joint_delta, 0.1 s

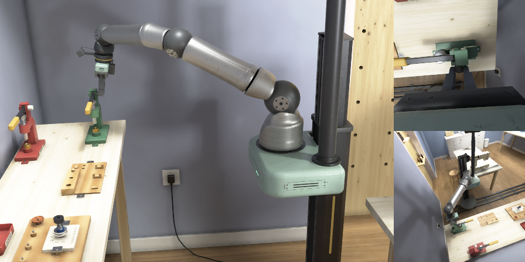R joints 16 59 -44 48 44 77 -47, 655 -373 179, 16 -1 -99, -3 -100 0, 17. Torso joints 507. Base. Camera 434 1587 794, -7 -92 -38, -100 9 -4

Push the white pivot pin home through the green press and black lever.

R505508502480501507509493 B500500500
